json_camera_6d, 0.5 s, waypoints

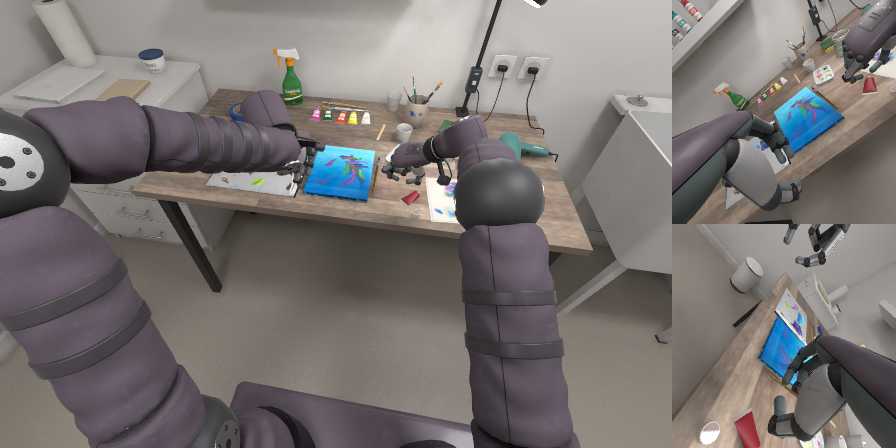R 190 -121 914, 4 40 91, -95 -26 16, 6, tips 16 25 122, 16 58 122, 7 35 80, -9 32 70, -22 32 63. L -84 -118 791, 0 65 76, -21 74 -64, 30, tips 15 -19 140, 24 -64 141, 7 -65 141, -9 -32 70, -23 -32 62. Camera 715, 0 -65 -76
{"right": {"position": [0.190, -0.121, 0.914], "rotation": [-0.306, 0.876, -0.372, -0.951, -0.265, 0.158], "gripper": 0.006, "thumb": [0.016, 0.025, 0.122], "index": [0.016, 0.058, 0.122], "middle": [0.007, 0.035, 0.080], "ring": [-0.009, 0.032, 0.070], "little": [-0.022, 0.032, 0.063]}, "left": {"position": [-0.084, -0.118, 0.791], "rotation": [0.978, 0.159, -0.136, -0.209, 0.740, -0.639], "gripper": 0.030, "thumb": [0.015, -0.019, 0.140], "index": [0.024, -0.064, 0.141], "middle": [0.007, -0.065, 0.141], "ring": [-0.009, -0.032, 0.070], "little": [-0.023, -0.032, 0.062]}}

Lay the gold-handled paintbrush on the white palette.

{"right": {"position": [0.148, -0.113, 0.972], "rotation": [-0.197, 0.910, -0.364, -0.978, -0.157, 0.136], "gripper": 0.006, "thumb": [0.016, 0.026, 0.122], "index": [0.016, 0.057, 0.123], "middle": [0.007, 0.035, 0.080], "ring": [-0.009, 0.032, 0.070], "little": [-0.022, 0.032, 0.063]}, "left": {"position": [-0.084, -0.118, 0.791], "rotation": [0.978, 0.159, -0.135, -0.209, 0.740, -0.640], "gripper": 0.030, "thumb": [0.015, -0.020, 0.140], "index": [0.024, -0.065, 0.141], "middle": [0.007, -0.065, 0.141], "ring": [-0.009, -0.032, 0.070], "little": [-0.023, -0.032, 0.062]}}
